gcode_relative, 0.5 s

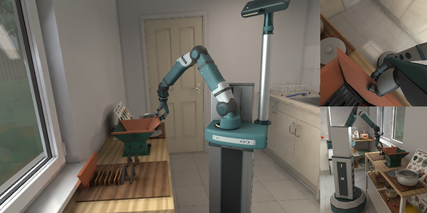R -69 -517 249, 29 -61 -74, -45 59 -67, 6, tips 15 36 124, 20 57 125, 4 57 125. Base. Camera 1157 203 668, -85 -48 -23, -48 88 -6

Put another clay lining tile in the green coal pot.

G91 G1 X11.2 Y-19.5 Z-33.7 A0.2 B0.2 C1.5 S0.0
M100 (thumb) -1.0 -22.0 11.0
M100 (index) 0.3 14.4 7.1
M100 (middle) -0.7 6.8 2.8
